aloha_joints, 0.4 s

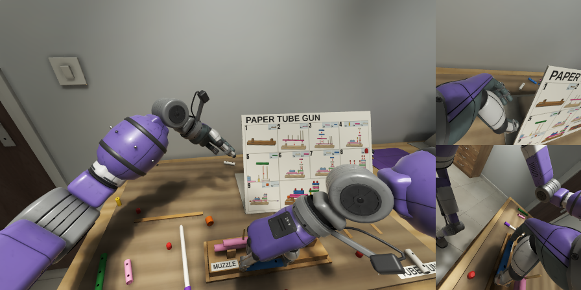R joints 138 50 -119 126 112 -38 -45, 378 -57 80, 11 3 -99, -24 97 0, 47, tips 15 3 125, 15 87 126, 6 44 68, -10 41 60. L joints 91 25 -39 83 64 -77 74, 642 30 168, -12 -79 -60, -90 -17 40, 40, tips 15 -19 124, 23 -74 126, 6 -74 125, -10 -40 66. Torso joints 372. Base. Head 7 30. Camera 193 12 456, 86 11 -50, 13 -99 0
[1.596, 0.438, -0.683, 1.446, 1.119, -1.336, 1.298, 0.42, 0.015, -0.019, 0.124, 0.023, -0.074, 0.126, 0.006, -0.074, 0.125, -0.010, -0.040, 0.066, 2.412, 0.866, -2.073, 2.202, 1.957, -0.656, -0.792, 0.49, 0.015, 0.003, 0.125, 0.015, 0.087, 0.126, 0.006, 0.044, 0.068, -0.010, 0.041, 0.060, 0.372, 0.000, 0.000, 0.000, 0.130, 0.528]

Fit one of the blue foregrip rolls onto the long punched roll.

[1.464, 0.476, -0.631, 1.581, 1.138, -1.249, 1.497, 0.42, 0.015, -0.019, 0.124, 0.023, -0.074, 0.126, 0.006, -0.075, 0.125, -0.010, -0.041, 0.066, 2.499, 0.824, -1.959, 2.094, 2.132, -0.787, -0.860, 0.33, 0.015, 0.014, 0.126, 0.015, 0.078, 0.127, 0.006, 0.044, 0.064, -0.010, 0.042, 0.057, 0.372, 0.000, 0.000, 0.000, 0.130, 0.528]
